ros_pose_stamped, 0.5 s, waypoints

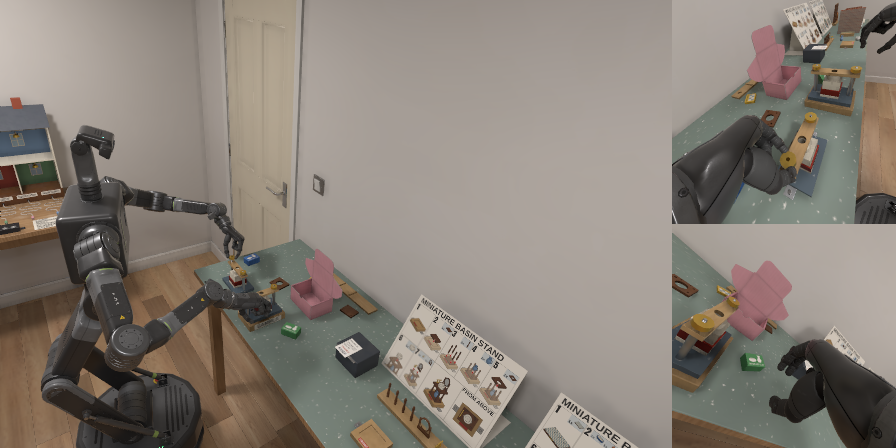R 476 -302 151, 34 -6 -94, 93 16 33, 40, tips 15 20 124, 24 74 125, 6 74 125, -10 40 66, -21 39 60. L 463 157 124, -23 -39 -89, -87 50 0, 11, tips 15 -28 124, 15 -63 125, 6 -45 62, -10 -42 56, -22 -42 51. Base. Camera 227 -1448 1167, 37 80 -47, 92 -37 8
right_pose: {position: {x: 0.4762, y: -0.3024, z: 0.1514}, orientation: {x: 0.642, y: 0.746, z: 0.091, w: 0.153}}
right_gripper: {position: 0.0396}
right_thumb: {thumb_x: 0.0148, thumb_y: 0.0196, thumb_z: 0.1240}
right_index: {index_x: 0.0238, index_y: 0.0741, index_z: 0.1254}
right_middle: {middle_x: 0.0058, middle_y: 0.0743, middle_z: 0.1248}
right_ring: {ring_x: -0.0098, ring_y: 0.0401, ring_z: 0.0659}
right_little: {little_x: -0.0211, little_y: 0.0387, little_z: 0.0599}
left_pose: {position: {x: 0.4632, y: 0.1568, z: 0.1237}, orientation: {x: 0.486, y: -0.842, z: 0.117, w: 0.201}}
left_gripper: {position: 0.0114}
left_thumb: {thumb_x: 0.0150, thumb_y: -0.0278, thumb_z: 0.1239}
left_index: {index_x: 0.0153, index_y: -0.0635, index_z: 0.1250}
left_middle: {middle_x: 0.0061, middle_y: -0.0450, middle_z: 0.0624}
left_ring: {ring_x: -0.0099, ring_y: -0.0420, ring_z: 0.0562}
left_little: {little_x: -0.0217, little_y: -0.0418, little_z: 0.0509}
base: {forward: 0.0000, left: 0.0000, turn_left: 0.000}

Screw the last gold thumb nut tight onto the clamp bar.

right_pose: {position: {x: 0.4756, y: -0.3024, z: 0.1517}, orientation: {x: 0.642, y: 0.746, z: 0.092, w: 0.154}}
right_gripper: {position: 0.0393}
right_thumb: {thumb_x: 0.0149, thumb_y: 0.0194, thumb_z: 0.1240}
right_middle: {middle_x: 0.0058, middle_y: 0.0746, middle_z: 0.1248}
right_ring: {ring_x: -0.0099, ring_y: 0.0399, ring_z: 0.0661}
right_little: {little_x: -0.0208, little_y: 0.0386, little_z: 0.0600}
left_pose: {position: {x: 0.4626, y: 0.1569, z: 0.1138}, orientation: {x: 0.486, y: -0.842, z: 0.116, w: 0.201}}
left_gripper: {position: 0.0000}
left_thumb: {thumb_x: 0.0162, thumb_y: -0.0359, thumb_z: 0.1221}
left_index: {index_x: 0.0163, index_y: -0.0559, index_z: 0.1230}
left_middle: {middle_x: 0.0070, middle_y: -0.0443, middle_z: 0.0630}
left_ring: {ring_x: -0.0094, ring_y: -0.0408, ring_z: 0.0572}
left_little: {little_x: -0.0214, little_y: -0.0418, little_z: 0.0507}
base: {forward: 0.0002, left: -0.0001, turn_left: 0.000}
